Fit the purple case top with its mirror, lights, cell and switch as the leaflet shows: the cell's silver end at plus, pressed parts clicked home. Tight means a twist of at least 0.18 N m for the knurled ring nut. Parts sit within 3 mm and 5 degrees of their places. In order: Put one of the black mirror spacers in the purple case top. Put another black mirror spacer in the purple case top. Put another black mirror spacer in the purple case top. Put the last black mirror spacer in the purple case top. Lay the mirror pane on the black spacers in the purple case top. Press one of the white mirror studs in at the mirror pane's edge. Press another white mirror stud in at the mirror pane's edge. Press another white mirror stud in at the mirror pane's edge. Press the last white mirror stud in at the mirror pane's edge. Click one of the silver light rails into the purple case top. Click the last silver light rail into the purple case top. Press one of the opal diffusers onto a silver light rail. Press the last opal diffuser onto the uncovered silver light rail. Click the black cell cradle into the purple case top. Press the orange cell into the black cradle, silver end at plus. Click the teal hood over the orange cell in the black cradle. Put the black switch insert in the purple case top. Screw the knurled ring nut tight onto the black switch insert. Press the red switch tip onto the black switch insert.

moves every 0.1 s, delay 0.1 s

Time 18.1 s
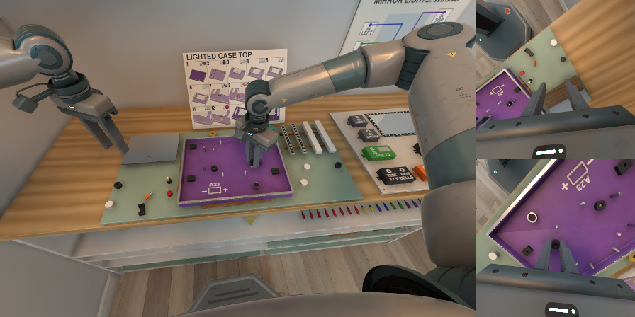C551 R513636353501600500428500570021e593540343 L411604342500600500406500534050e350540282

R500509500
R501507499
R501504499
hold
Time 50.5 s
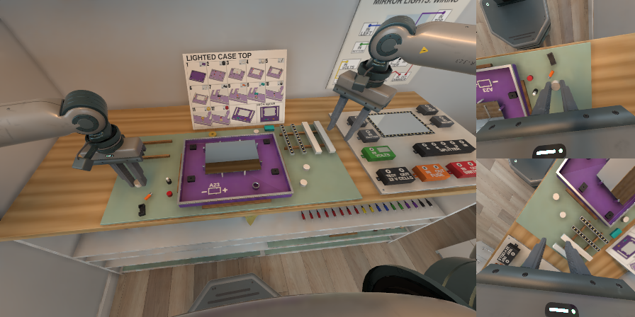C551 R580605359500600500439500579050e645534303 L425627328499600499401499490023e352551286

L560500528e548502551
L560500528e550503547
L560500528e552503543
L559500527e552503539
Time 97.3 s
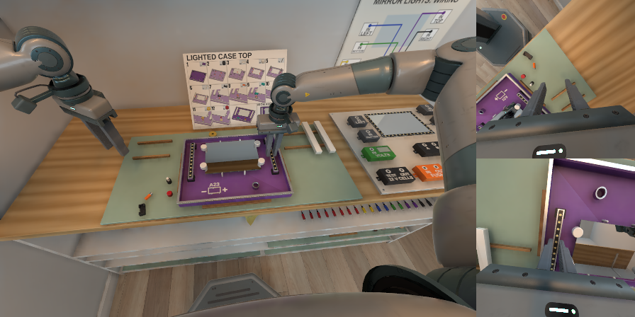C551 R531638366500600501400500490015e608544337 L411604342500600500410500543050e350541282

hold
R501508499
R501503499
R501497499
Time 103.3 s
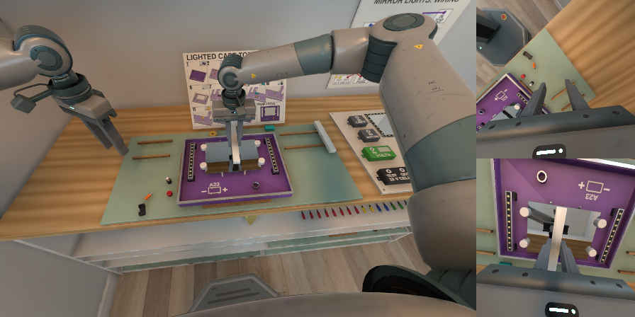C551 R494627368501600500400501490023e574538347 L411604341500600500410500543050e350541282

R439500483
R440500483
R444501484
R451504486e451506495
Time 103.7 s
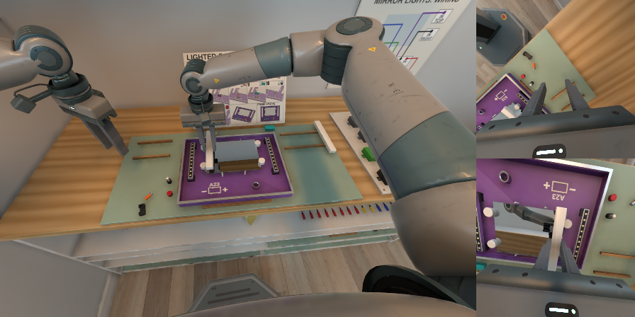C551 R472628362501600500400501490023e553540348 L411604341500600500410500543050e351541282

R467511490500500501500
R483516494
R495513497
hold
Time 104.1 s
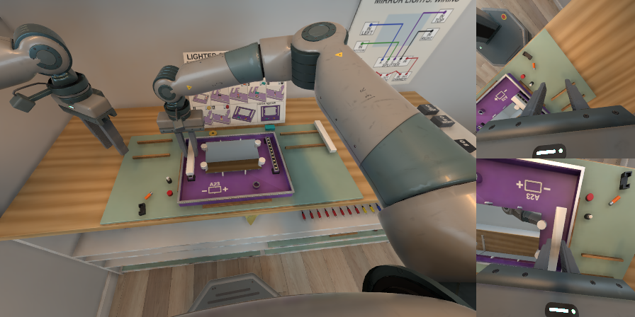C551 R458630358501600500400501490023e540542347 L411604341500600500410500543050e351541282

hold
hold
hold
hold
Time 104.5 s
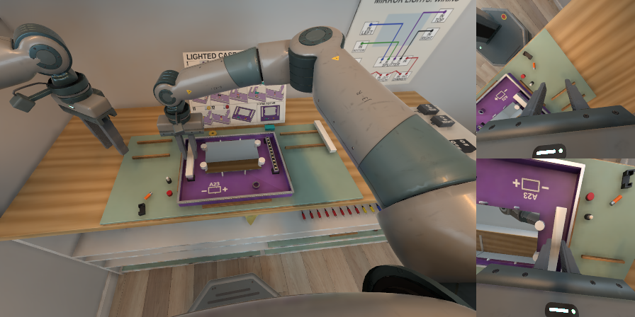C551 R457633358500600500400500490023e539543347 L411604341500600500410500543050e351541282

hold
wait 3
R501503500
R501507500
R501511499
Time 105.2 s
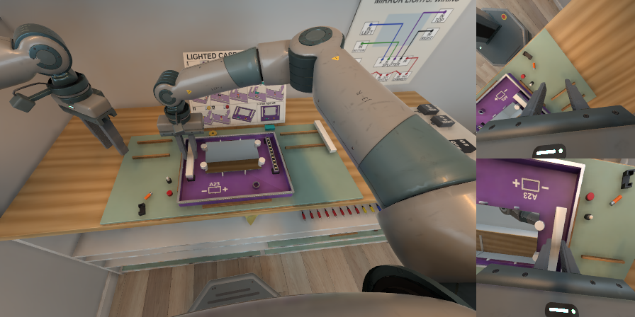C551 R457633358500600500400500490023e539543347 L411604341500600500410500543050e351541282

R501511499
R501507499
hold
hold
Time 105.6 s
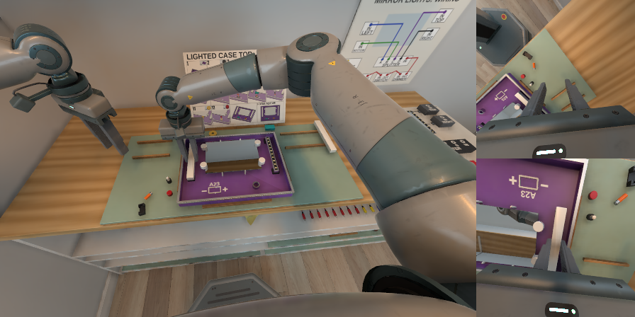C551 R457637358500600500400500490023e539546347 L411604341500600500410500543050e351541282

hold
R501504499
R501507499
R501510499
R501512499
R501512500
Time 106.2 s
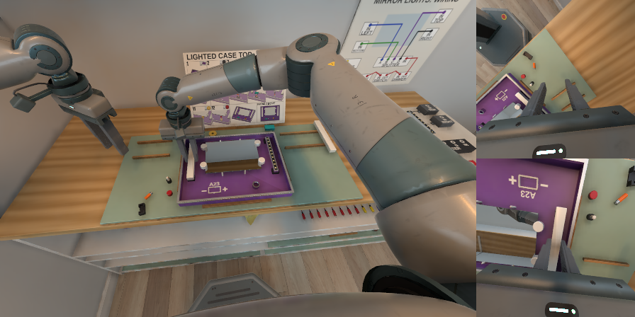C551 R457637359500600500400500490023e539546348 L411604342500600500410500543050e351541282

hold
R501508500
R501504500
R501501500
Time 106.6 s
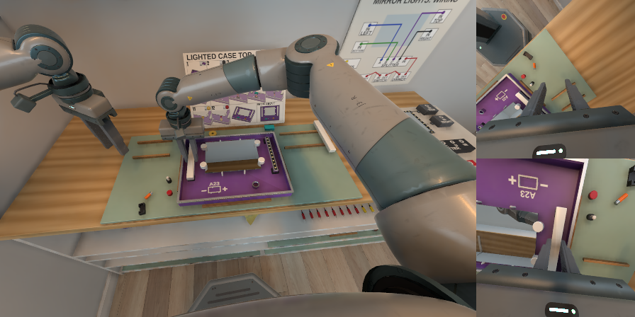C551 R457637359500600500400500490023e538547348 L411604342500600500410500543050e350541283

R501497499
hold
hold
hold
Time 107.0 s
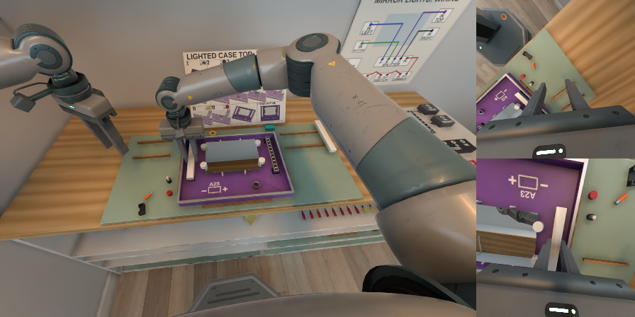C551 R457637358500600500400500490023e539546347 L411604342500600500410500543050e351541282

R501497500500499500510
R501497500500499500508
hold
R501499499500500500500
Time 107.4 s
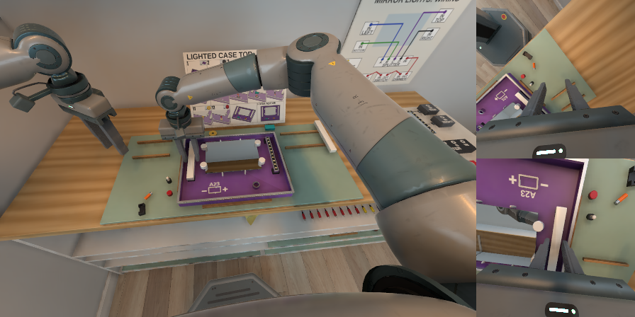C551 R457636358500600500401500490031e539546347 L411603341500600500410500543050e351541282

R501492499
R502479499
R511470501500500500507
R528470505
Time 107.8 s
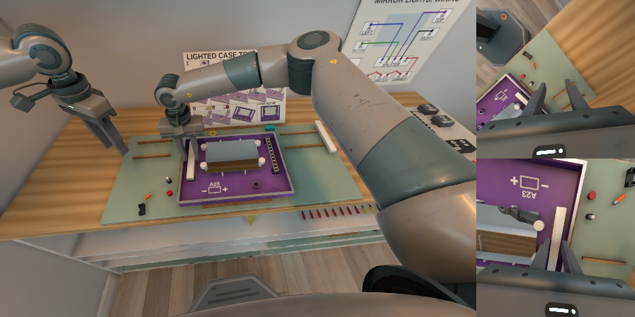C551 R457634358500600500401500490031e539544347 L411604341500600500410500543050e351541282

R545479509
R558489513e551491504
R564496515e555495502
R566499515e559497499
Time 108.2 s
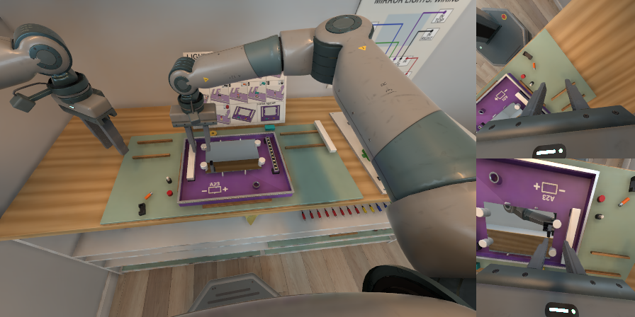C551 R471626361500600500401500490038e553539348 L411604341500600500410500543050e351541282

R566500514e559500496
R566500514e555501494
R566500515e555501491
R566500515e552502489
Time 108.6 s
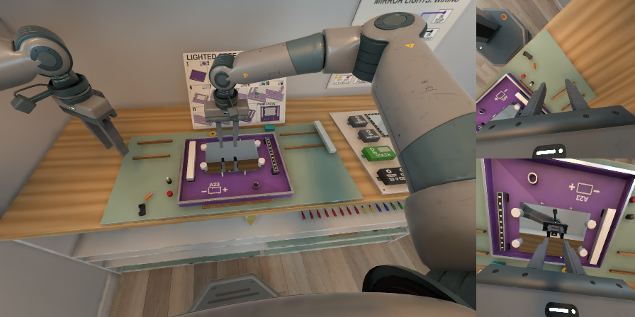C551 R491626366500600500401500490038e575538347 L411604341500600500410500543050e350541282

R566500515e552502486
R565500515
R565499515
R565499515
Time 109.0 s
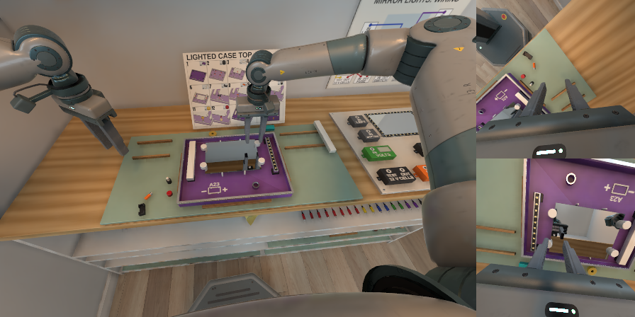C551 R518626373500600500401500490038e595538342 L411604341500600500410500543050e350541282

R566500515
R566500515e540502479
R565500515
R565499515
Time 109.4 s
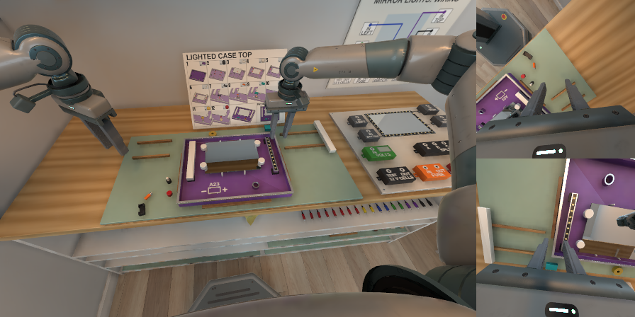C551 R541626379500600500401500490038e612539334 L411604341500600500410500543050e350541282

R565500515
R566500515
R565500515e525505481
R565500514e522504482
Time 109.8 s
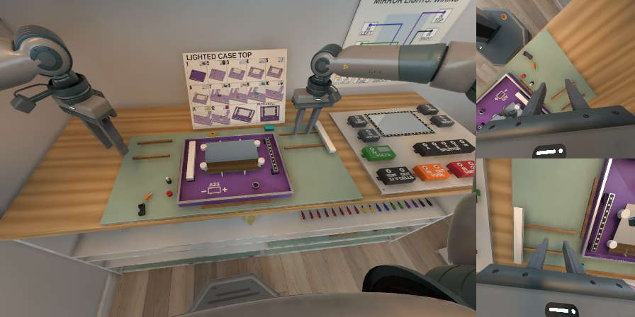C551 R565627385500600500401500490038e624541326 L411604341500600500410500543050e350541282

R558507513e517504485
R546519510
R530527507
R515529503
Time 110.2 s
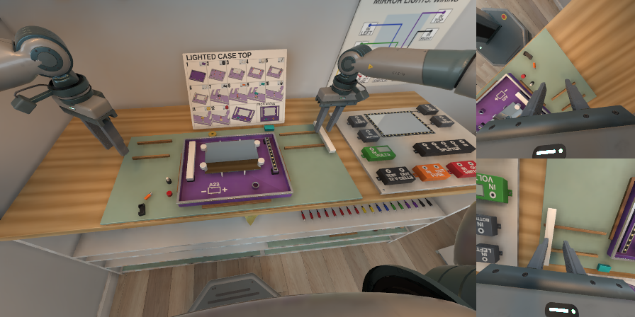C551 R586630390499600500401499490038e632543320 L411604341500600500410500543050e350541282

R505522500
R501511499
R499503499
hold
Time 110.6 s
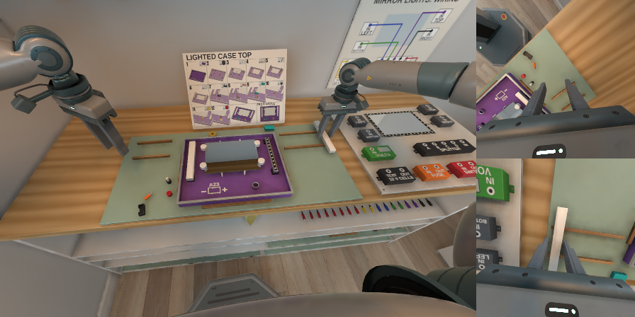C551 R590638390500600499401500490038e632547320 L411604341500600500410500543050e350541282

hold
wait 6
R499498498
R498498498501500500462
hold
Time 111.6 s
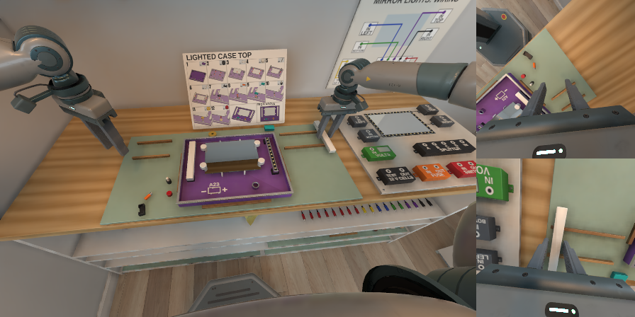C551 R590638390500600500401500490038e632547320 L411604341500600500410500543050e350541282

hold
R500499499
R500497499
R500487499
